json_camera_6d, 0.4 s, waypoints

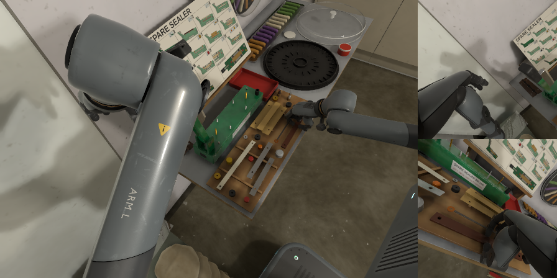R 342 -53 974, 7 55 83, -70 -57 44, 5, tips 18 30 107, 25 60 108, 6 44 73, -13 40 65. L -147 -34 455, 7 56 83, 74 53 -42, 96, tips 17 13 122, 29 -106 123, 6 -107 125, -18 -107 121. Base. Camera 1660, -7 -55 -83
{"right": {"position": [0.342, -0.053, 0.974], "rotation": [-0.712, 0.610, -0.347, -0.698, -0.567, 0.437], "gripper": 0.005, "thumb": [0.018, 0.030, 0.107], "index": [0.025, 0.060, 0.108], "middle": [0.006, 0.044, 0.073], "ring": [-0.013, 0.040, 0.065]}, "left": {"position": [-0.147, -0.034, 0.455], "rotation": [0.666, -0.644, 0.375, 0.742, 0.526, -0.415], "gripper": 0.096, "thumb": [0.017, 0.013, 0.122], "index": [0.029, -0.106, 0.123], "middle": [0.006, -0.107, 0.125], "ring": [-0.018, -0.107, 0.121]}, "base": [0.000, 0.000, 0.000]}

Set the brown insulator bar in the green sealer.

{"right": {"position": [0.341, -0.063, 0.958], "rotation": [-0.712, 0.610, -0.347, -0.698, -0.567, 0.437], "gripper": 0.000, "thumb": [0.018, 0.034, 0.107], "index": [0.025, 0.056, 0.107], "middle": [0.006, 0.044, 0.068], "ring": [-0.013, 0.040, 0.060]}, "left": {"position": [-0.147, -0.034, 0.455], "rotation": [0.666, -0.644, 0.375, 0.742, 0.526, -0.415], "gripper": 0.096, "thumb": [0.017, 0.013, 0.122], "index": [0.029, -0.106, 0.123], "middle": [0.006, -0.107, 0.125], "ring": [-0.018, -0.107, 0.121]}, "base": [0.000, 0.000, 0.000]}
